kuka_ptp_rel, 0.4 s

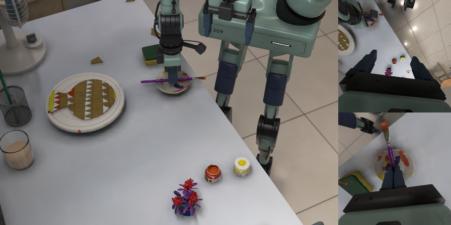R joints -18 31 -26 132 -27 15 88, 284 -198 788, 0 0 -100, 92 39 0, 7. L joints -37 25 -1 86 -19 77 41, 363 -12 1076, 0 0 -100, 0 100 0, 94. Torso joints 327. Camera 1338 224 1910, -61 -26 -75, -35 94 -3

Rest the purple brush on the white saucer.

R: PTP_REL {A1 -0.01, A2 0.01, A3 -0.03, A4 0.03, A5 0.00, A6 -0.05, A7 0.01}
R: GRIP(59.3)
L: PTP_REL {A1 -0.02, A2 -0.05, A3 0.00, A4 0.06, A5 -0.01, A6 -0.02, A7 0.03}
L: GRIP(70.0)
